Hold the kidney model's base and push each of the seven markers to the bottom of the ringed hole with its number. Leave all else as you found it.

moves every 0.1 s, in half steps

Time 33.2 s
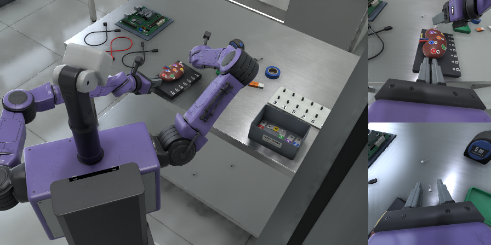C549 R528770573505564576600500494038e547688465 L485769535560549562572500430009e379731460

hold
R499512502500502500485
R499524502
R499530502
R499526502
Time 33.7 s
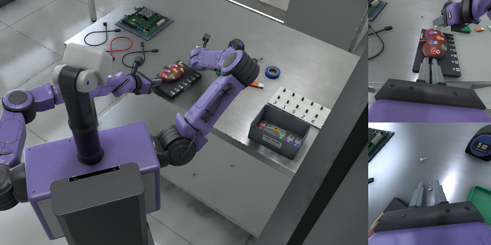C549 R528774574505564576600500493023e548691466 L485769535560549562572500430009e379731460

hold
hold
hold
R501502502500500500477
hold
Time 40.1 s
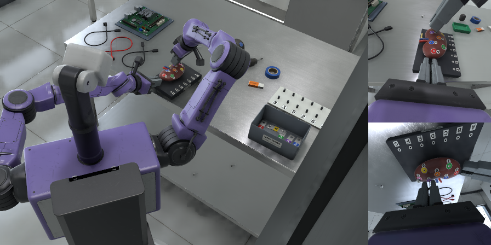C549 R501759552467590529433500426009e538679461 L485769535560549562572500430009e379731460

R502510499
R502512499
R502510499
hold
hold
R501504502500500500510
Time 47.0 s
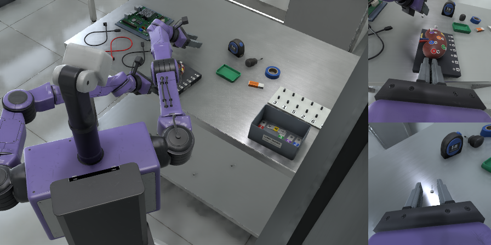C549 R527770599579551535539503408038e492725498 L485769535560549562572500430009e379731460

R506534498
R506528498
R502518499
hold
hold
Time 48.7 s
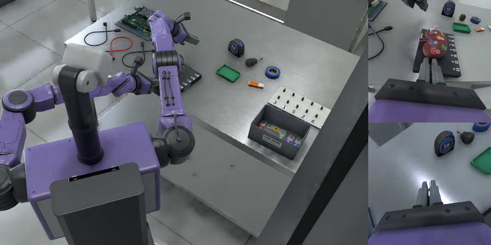C549 R524764593572564528533505406009e494715497 L485769535560549562572500430009e379731460

R465484440486514544500
R463488440486514544500
R461488441486514544500e543440476
R461488441486514544500
R461488441486514544500
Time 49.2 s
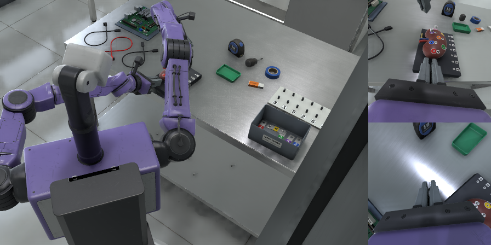C549 R517761582553583517523505403009e501699491 L485769535560549562572500430009e379731460

R461488441487514546500
R461486441487514546500
R461484441487512546500
R461484441486512544500
R459484441486512544500
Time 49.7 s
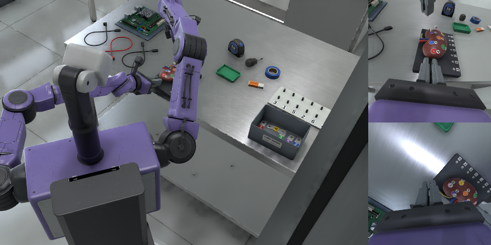C549 R508758568521598505512503401009e511690485 L485769535560549562572500430009e379731460

R460484443486514544500
R460482443484514545500
R460480443484514545500
R460480443486512544500
R460482443487512546500
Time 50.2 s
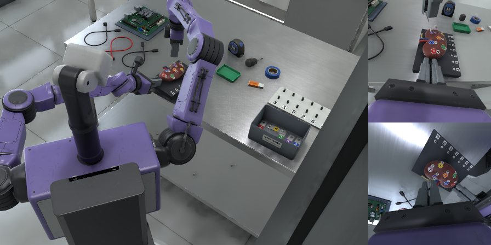C549 R499754556490599496502496400009e522685479 L485769535560549562572500430009e379731460

R460484443486512544500
R467496447487512540500
R476510455489510533500
R488528468494506521500
R499538482
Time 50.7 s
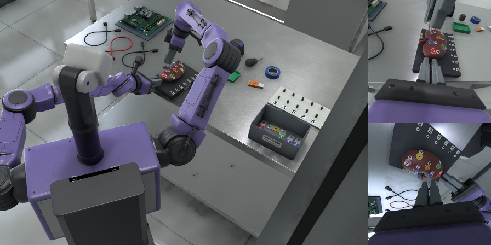C549 R493755546466593491497489401009e534685473 L485769535560549562572500430009e379731460

R503534491
R505526496
hold
hold
hold
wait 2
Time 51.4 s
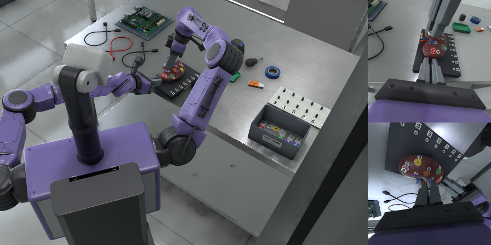C549 R494759545465593490497489401009e536687473 L485769535560549562572500430009e379731460

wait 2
R500500500
R501502498
hold
R502504499
R502506499
R502508499
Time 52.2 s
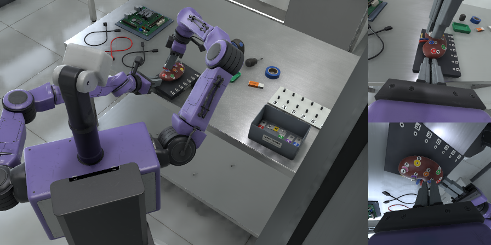C549 R494759545465593490497489401009e536687472 L485769535560549562572500430009e379731460

R502510499
R502510499
R502510499
hold
hold
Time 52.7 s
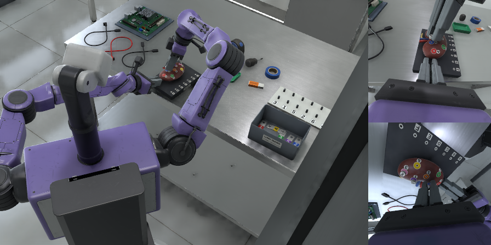C549 R494761544465593491497489401009e537687472 L485769535560549562572500430009e379731460

hold
hold
R500500500500500500510
R500500500500500500506
hold
hold
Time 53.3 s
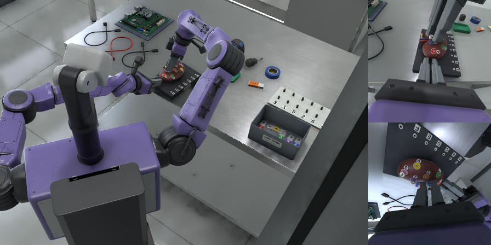C549 R494761544465593491497489401015e537687472 L485769535560549562572500430009e379731460

R494494502
R485482505
R475474506
R468476506
R472484504
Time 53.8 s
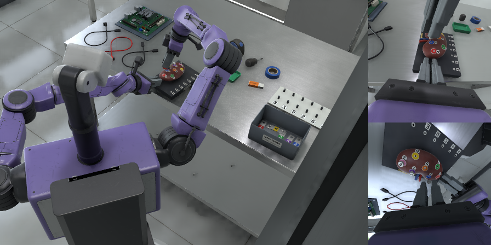C549 R491758545465593491497489401015e535686473 L485769535560549562572500430009e379731460

hold
R492498502
hold
R500502500499500502485
hold
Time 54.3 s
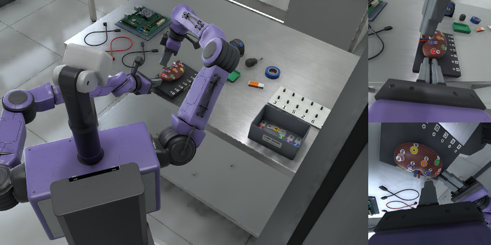C549 R489757545465593490497489401000e533685473 L485769535560549562572500430009e379731460

hold
R501500502500500500500
R501504502
R502510499
R504518499
R503520497
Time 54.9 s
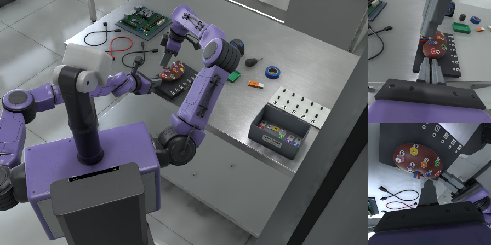C549 R489758545465593490497489401000e534686473 L485769535560549562572500430009e379731460

R503520497
R503518497
hold
hold
hold
hold
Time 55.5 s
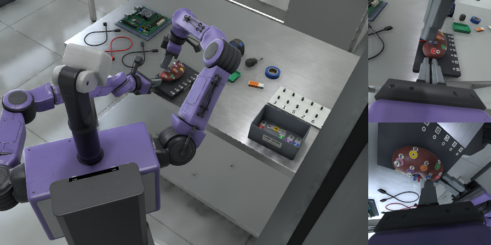C549 R489760545464593491497489401000e534686473 L485769534560549563572500430009e379731460

R497486503 L494484494
R492466502497498497538 L483462486
R486456481491488492500 L453442475498498501500
R480464454486476488500 L419438466498496501500
R479486431482468483500 L390450461498496501500
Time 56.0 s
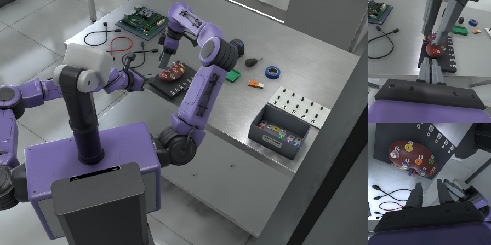C549 R487754541470594483505484401038e532684473 L476760530559550563573500432009e371725459

R483506424480464481500 L377464460499496502500
R487516423478462482500 L371476462497496503500
R489520422478462482500 L369478463497494503500
R490526419480462481500 L367478461
R489534418483460480500 L371480462499494502500
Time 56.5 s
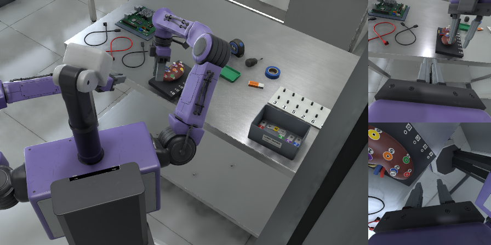C549 R485757526488593465525469408038e526681473 L452755523556552564575500434009e347720449

R493546416487460479500 L388482468499496502500
R495558416493458477500e483492499 L412486473496496501500
R500574418500460479500 L445492484
R503584420506460479500
R504596424513460481500
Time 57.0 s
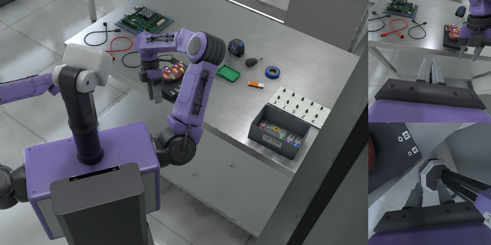C549 R484772507517591463547459422038e522679473 L435752518555553565577500436009e334718437

R507604427518460484500
R507610433523462487500
R508614439527464487500
R508616445530466489500e436506524
R510620451530466489500e411514530
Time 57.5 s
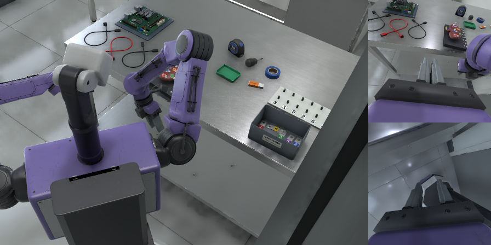C549 R485796493535593486563466430038e514679475 L434752518554553565577500436009e334717437

R509622460531466491500e382524532
R510624470533466492500e350540529
R508626493532470494500e339560527
R509622514530474497500e344580525
R507606529527480500500e379584521
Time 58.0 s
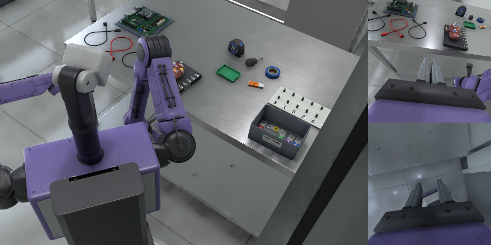C549 R488823490540590515576477439038e484689482 L434752518554553565577500436009e334717437

R506582532521484502500
R501550525
hold
R500506506504498501500
R501500502
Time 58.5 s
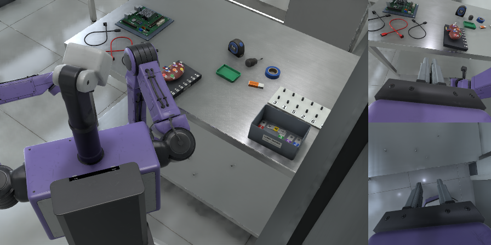C549 R488832494538589524579482442038e474699485 L434753518555553565577500436009e334717437

hold
hold
R501502502 L500502500
R501510502e500510500 L500510500e500506500
R500522500e500522500 L500522500e500520500
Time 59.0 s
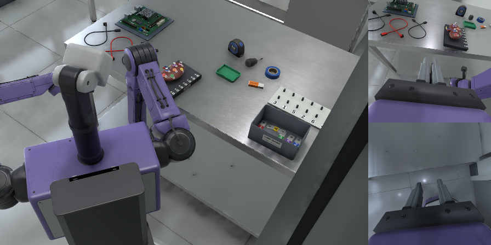C549 R488832494538589525579482442038e473699485 L434753518554553565577500436009e334718437

R500536500e500536500 L500536500e500534500
R500550500e498548501 L500548500e500546500
R500562500e497560503 L500560500e501556502
R500562500e497562503 L500562500e501558502
R500558500e499556502 L500558500e501556502
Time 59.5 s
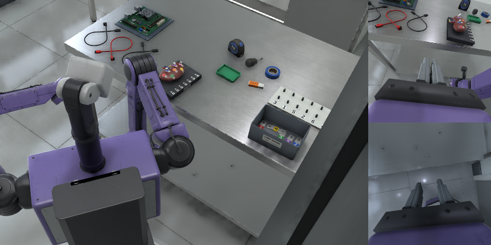C549 R488844494538589525579482442038e473710485 L434765518554553565577500436009e334727438

R500550500e500550500 L500550500e500550500
R500550500e500550500 L500550500e500550500
R500550500e500550500 L500552500e500550500
R500550500e500550500 L500552500e500550500
R500548500e502548499 L500550500e500550500
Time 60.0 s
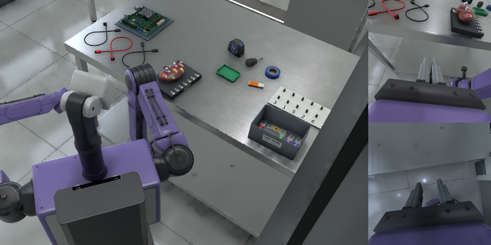C549 R488855494538589525579482442038e473721485 L434776518555553565577499436009e334738438

R500550500e500550500 L502548499e500550500
R500548500e502548499 L500548500e500550500
R500550500e500550500 L500550500e500550500
R500550500e500550500 L500550500e500550500
R500550500e500550500 L500550500e500550500
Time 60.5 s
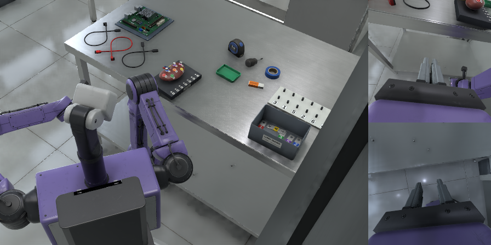C549 R488865494538589525579482442038e473732485 L434786518555553565577500436009e334749438

R500550500e500550500 L500550500e500552500
R500550500e500550500 L500550500e500550500
R500550500e500548500 L500548500e500550500
R500548500e500548500 L499548498e500550500
R500544500e501544498 L499544498e500546500
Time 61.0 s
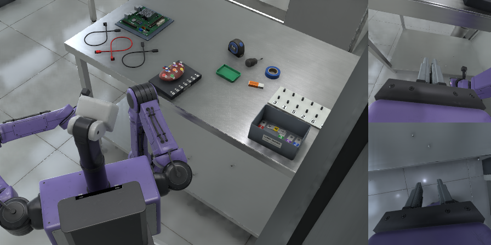C549 R488876494538589525579482442038e473742485 L434797518555553565577500436009e334760438

R500534500e505534494 L500536500e499542498
R500522500e505522494 L500522500
hold
hold
L500500500
hold
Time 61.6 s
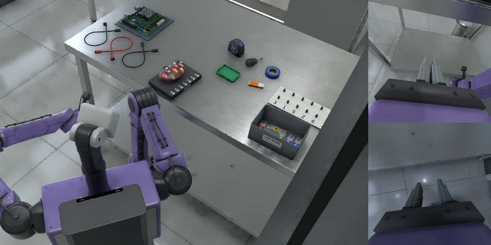C549 R488879494538589525579482442038e474747485 L434800518555553565577500436009e334765437

hold
R510510520506502498500
R524522543511504496500
R541538573519504492500
R554548594522506491500
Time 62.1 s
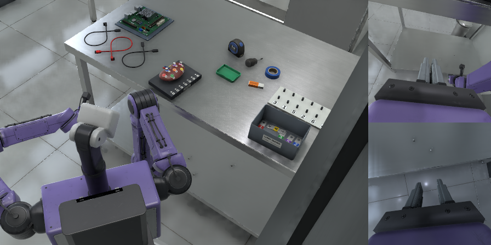C549 R493884502541586530578484439038e473751486 L434800518554553565577500436009e334765437

R562556606526506490500
R564558612528506489500e510588532
R566558614530506489500e516592531
R566556614530506489500e521596527
R566556614530506489500
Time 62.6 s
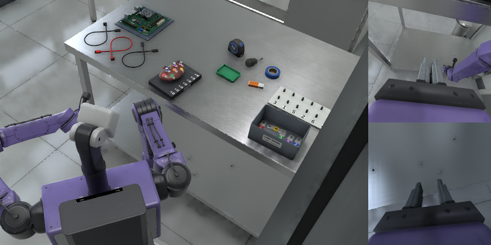C549 R506896526550575544573491433038e475769493 L434800518554553565577500436009e334765437

R564556612530506489500
R564554612530506489500
R563554608530504489500
R556556594526504490500
R546558574520502492500
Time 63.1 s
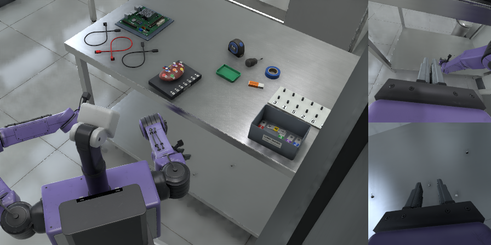C549 R520908548558560555570499428038e480792495 L434801518554553565577500436009e334765437

R532556549
R520552530506500498500
R510536514
hold
hold
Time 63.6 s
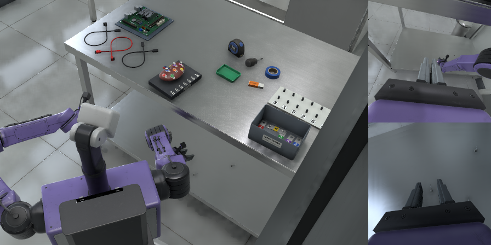C549 R523916553559557557569500428038e485806492 L434800518555553565577500436009e334765437

hold
hold
R501516502500500500490
R504532505500500500485
R506544506
R506542506500498500500
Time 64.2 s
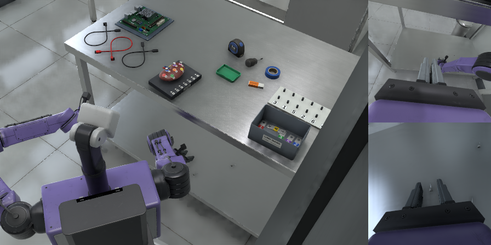C549 R524921554559557557569500428025e487811490 L434801518555553565577500436009e334765437

R504536505
R503528503
R502518501
hold
hold
hold
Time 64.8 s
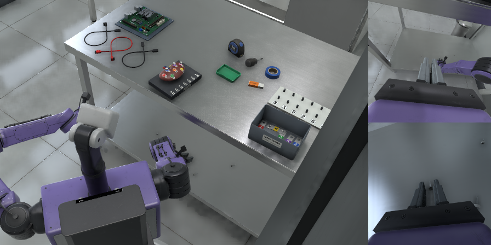C549 R524925554559557558570500428023e490818487 L434800518555553565577500436009e334765437

hold
R500508500
R499504498499500502477
hold
hold
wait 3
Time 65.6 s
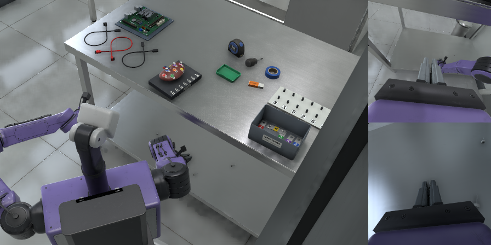C549 R524925554559557557570500428009e489817487 L434800518555553565577500436009e334765437

R502484499e500476513
R499464498
R484440488499504502500
R463428474497508505500
R440432456496512507500
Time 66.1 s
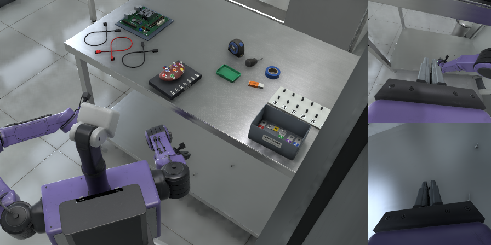C549 R520915552558559556568501427009e486806492 L434801518555553565577499436009e334765437

R425442441495516510500
R415452434495518510500e458420507
R412456431495520512500
R412460433495520512500
R413462435495520512500
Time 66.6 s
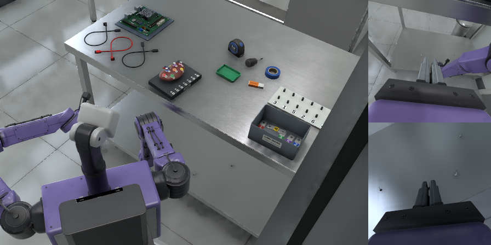C549 R503905538559566546558504419009e476789493 L434801518555553565577500436009e334765437

R426468443495516510500
R442474455496512507500
R466484473497508503500
hold
hold
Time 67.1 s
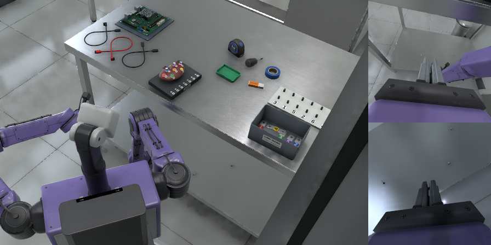C549 R493901531560569540552505415009e471781492 L434801518555553565577500436009e334765437

R498500501
hold
hold
R500498500 L500496500
R500490500e505490503 L500490500e500490500
R500478500e505476503 L500476500e500476500
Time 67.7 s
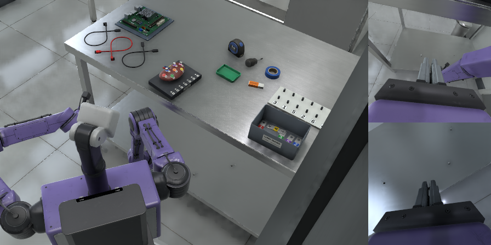C549 R493900531560569540552505415009e471781492 L434800518555553565577499436009e334765437

R500462500e505462503 L500464500e500462500
R500450500e501450502 L500450500e500452500
R500440500e500438500 L500440500e500444500
R500434500e500434500 L500434500e500440500
R500436500e500436500 L499436498e500438500
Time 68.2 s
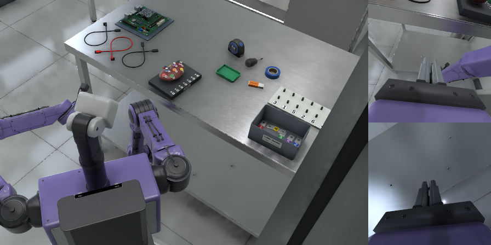C549 R493889531560569541552505415009e472770492 L434788518555553565577500436009e334755437

R500438500e500438500 L499438498e500440500
R500442500e500442500 L500442500e500442500
R500444500e500442500 L500444500e500444500
R500446500e500444500 L500446500e500444500
R500446500e500444500 L500446500e500444500
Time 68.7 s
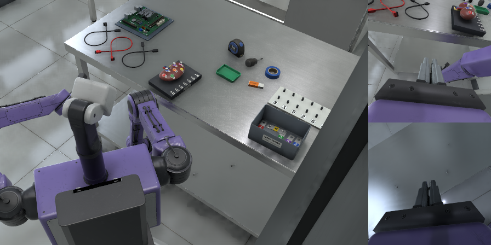C549 R493876531560569540552505415009e472758492 L434776518555553565577500436009e334742437

R500446500e500444500 L500444500e500444500
R500446500e500446500 L500446500e500446500
R500448500e500446500 L502448499e500448500
R500448500e500448500 L500450500e500450500
R500448500e500448500 L500448500e500450500
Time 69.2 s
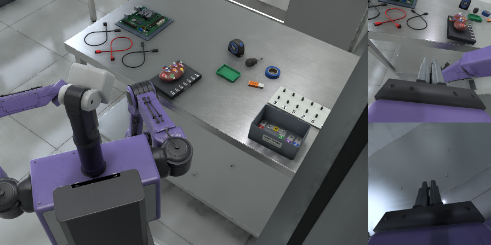C549 R493865531560569540552505415009e472747492 L434764518555553565577500436009e334731437

R500450500e500448500 L500450500e500450500
R500452500e500450500 L500450500e500450500
R502452499e500452500 L500452500e500450500
R502456499e500454500 L500456500e500452500
R499464498e500464500 L500464500e499460502
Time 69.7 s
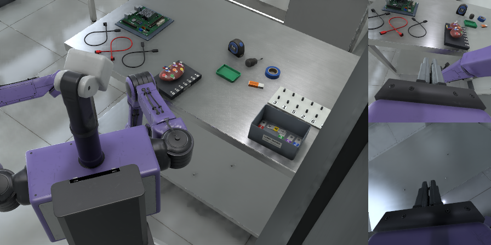C549 R493855531560569540552505415009e472736492 L434754518554553565577500436009e334720437

R499478498 Le498472501
L500490500
hold
hold
hold
R488484487498502507500
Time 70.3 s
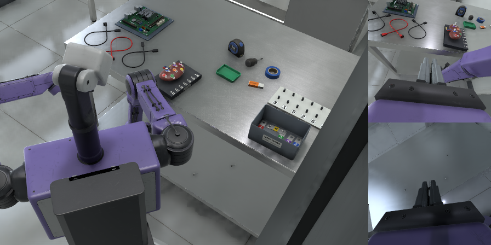C549 R493853531560569540552505415009e472733492 L434752518555553565577499436009e334716437

R473468473495504512500
R454444453491506519500
R441428437489508524500
R433416426488510529500e517384486
R430412423487510531500e533380484
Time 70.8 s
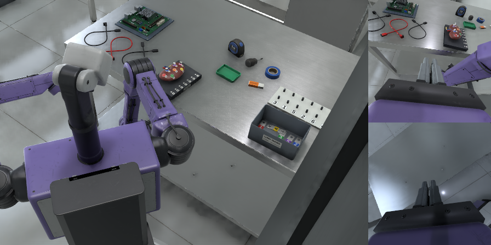C549 R484842521551579534548507413009e472717491 L434752518555553565577499436009e334716437

R430408428485508532500
R432402435483506534500
R437394450480504536500
R443384463478500536500e621402479
R449378484474494537500e653420480
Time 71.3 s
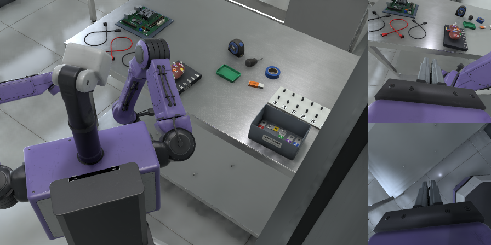C549 R470821509531593522543508410009e486693486 L434752518555553565577499436009e334716437

R458374500474490537500e669444479 L502500499
R469374520473486535500e675472476
R478376532473482535500
R487378546475480533500
R496378554475478533500 L502500501
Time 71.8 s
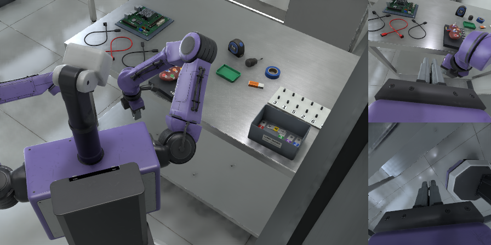C549 R463794512504600506550503414009e520687481 L434752518555553565577500436009e334717437

R505380557476476532500 L519502507
R514382559479474534500 L540506513502502499500
R530386558482474537500e585544482 L571510520
R546392555486476538500e580548482 L594512526502504499500
R567402548493476538500 L608514532502504499500
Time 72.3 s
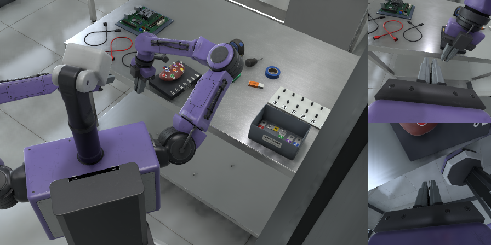C549 R467770524479597491564506423009e540694476 L444754521555553565576500435009e341717444

R584414543499478536500 L614516532504506499500
R602430533507482536500 L616516531
R613446526512486532500 L616516531503504497500
R620460522514488531500 L615516534503504497500
R617468519515488529500 L612514530503506497500
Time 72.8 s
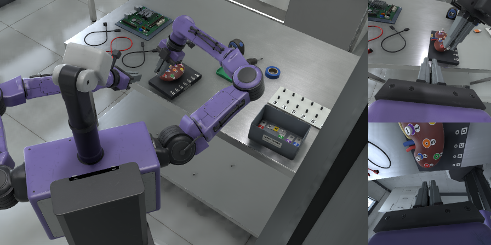C549 R488755531457590491569527433009e558707466 L469757528558551563574500432009e362720456

R593488517511490524500 L594512528
R564504518509492516500 L573508519
R532516515 L543506512
R512514511
hold
